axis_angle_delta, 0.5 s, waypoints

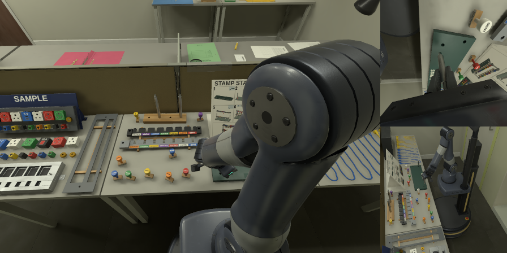R 322 -14 109, 24 -45 -86, 89 46 1, 15. Head -3 50. Camera 17 150 717, 64 -3 -77, -5 -100 0

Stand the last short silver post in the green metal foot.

position: 0.1 0.0 -0.4; rotation: 0.13 0.15 -0.98 0.3; gripper: 0.0
head: -0.1 0.0
